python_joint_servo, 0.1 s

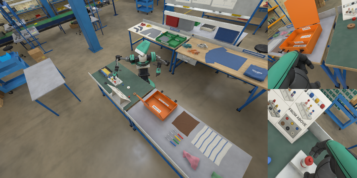R joints 100 118 -81 123 68 -71 48, 371 -548 161, 0 0 -100, 77 -64 0, 46, tips 15 16 124, 24 77 125, 6 78 125, -10 40 66, -22 39 59. L joints 33 59 -5 136 63 -85 39, 450 203 183, 6 -19 -98, -98 19 -9, 23, tips 15 -21 124, 15 -73 125, 6 -43 74, -10 -40 66, -21 -39 60. Torso joints 196. Base. Camera 1903 -119 1656, -63 -6 -78, 5 99 -12
right.servo_j([1.737, 2.052, -1.416, 2.139, 1.185, -1.231, 0.843])
right.gripper.move(0.046)
right.move_thumb(0.015, 0.016, 0.124)
right.move_index(0.024, 0.077, 0.125)
right.move_middle(0.006, 0.078, 0.125)
right.move_ring(-0.010, 0.040, 0.066)
right.move_little(-0.022, 0.039, 0.059)
left.servo_j([0.572, 1.030, -0.079, 2.382, 1.105, -1.483, 0.674])
left.gripper.move(0.023)
left.move_thumb(0.015, -0.021, 0.124)
left.move_index(0.015, -0.073, 0.125)
left.move_middle(0.006, -0.043, 0.074)
left.move_ring(-0.010, -0.040, 0.066)
left.move_little(-0.021, -0.039, 0.060)
torso.move(0.196)
base.move(0.000, 0.000, 0.000)

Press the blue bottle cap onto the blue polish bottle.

right.servo_j([1.725, 2.022, -1.417, 2.163, 1.171, -1.229, 0.875])
right.move_thumb(0.015, 0.017, 0.124)
right.move_index(0.023, 0.077, 0.125)
right.move_little(-0.021, 0.039, 0.059)
left.gripper.move(0.022)
left.move_thumb(0.015, -0.020, 0.124)
left.move_ring(-0.010, -0.040, 0.065)
left.move_little(-0.021, -0.039, 0.059)
